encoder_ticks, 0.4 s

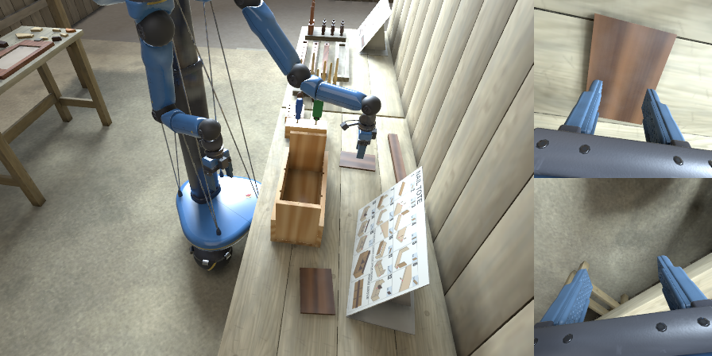R joints 6 -20 130 0 -103 -6, 329 -243 79, 12 -1 -99, 0 100 -1, 80. L joints 5 37 55 0 -91 25, 643 268 59, 0 0 -100, -50 87 0, 50. Torso joints 677. Base. Camera 1063 -848 993, -46 55 -69, 77 64 -1
2121,1823,3525,2049,876,1976,80,2108,2466,2670,2047,1008,2328,50,677,0,0,2048

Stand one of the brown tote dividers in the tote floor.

2121,1823,3525,2049,876,1976,80,2107,2469,2639,2047,1035,2329,50,676,0,0,2048
